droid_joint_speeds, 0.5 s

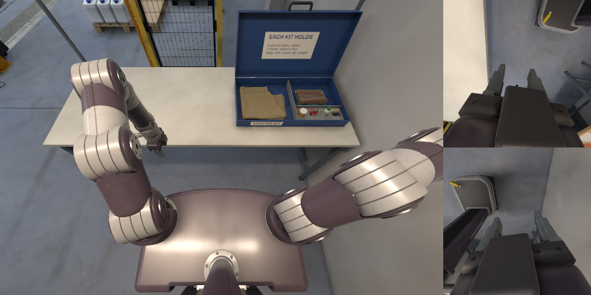R joints 67 30 54 87 1 9 -77, 180 -480 953, 0 1 -100, 17 -99 -1, 71. L joints 16 40 25 103 0 11 -106, 393 286 996, 1 0 -100, -100 0 -1, 50. Torso joints 896. Base. Head 0 62. Camera -2 -1 1753, 47 0 -88, 0 -100 0

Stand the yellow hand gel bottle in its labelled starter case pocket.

[0.02, -0.01, 0.01, 0.01, 0.03, -0.01, -0.05, 0.24, 0.01, -0.02, 0.01, 0.02, 0.01, -0.02, -0.01, 0.47, 0.000, 0.001, 0.000, 0.000, 0.00, 0.00]
